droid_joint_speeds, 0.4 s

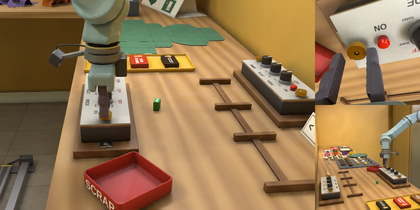R joints 15 30 5 99 -19 59 -21, 561 -101 90, 1 0 -100, 6 100 0, 31. Torso joints 431. Camera 571 -777 398, 12 90 -42, 99 -12 3

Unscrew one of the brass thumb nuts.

[-0.36, 0.08, -0.56, -0.12, 0.35, 0.09, 1.82, 0.57, 0.000]
